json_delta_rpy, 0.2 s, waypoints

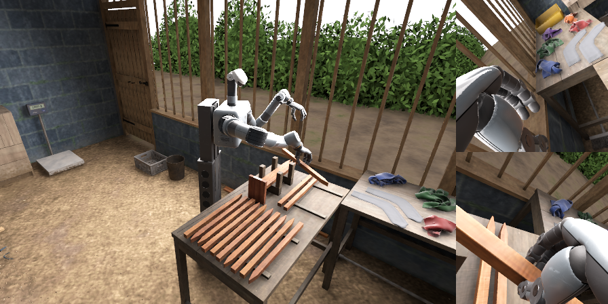R 527 -61 1026, 1 0 -100, 79 61 1, 19, tips 17 30 123, 25 65 124, 6 65 124, -14 64 121. L 479 377 1169, 19 -4 -98, -96 18 -19, 32, tips 17 -23 123, 26 -71 125, 6 -71 124, -15 -72 121. Base. Camera 460 -1590 1815, -24 87 -44, 96 27 0

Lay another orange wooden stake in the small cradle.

{"right": {"position": {"x": -15.8, "y": 0.8, "z": 0.0}, "rotation": {"roll": -0.2, "pitch": 0.2, "yaw": 13.7}, "grip": 0.06, "thumb": {"thumb_x": 3.7, "thumb_y": 31.9, "thumb_z": -13.2}, "index": {"index_x": -2.0, "index_y": -19.5, "index_z": -7.2}, "middle": {"middle_x": 0.0, "middle_y": -8.9, "middle_z": -3.2}, "ring": {"ring_x": 0.4, "ring_y": -5.5, "ring_z": -1.8}}, "left": {"position": {"x": -0.6, "y": 1.4, "z": 0.5}, "grip": 0.34, "thumb": {"thumb_x": 0.1, "thumb_y": 0.3, "thumb_z": 0.1}, "index": {"index_x": -0.4, "index_y": -0.2, "index_z": 0.0}, "middle": {"middle_x": 0.0, "middle_y": -0.2, "middle_z": 0.1}, "ring": {"ring_x": -0.1, "ring_y": 0.3, "ring_z": 0.0}}}
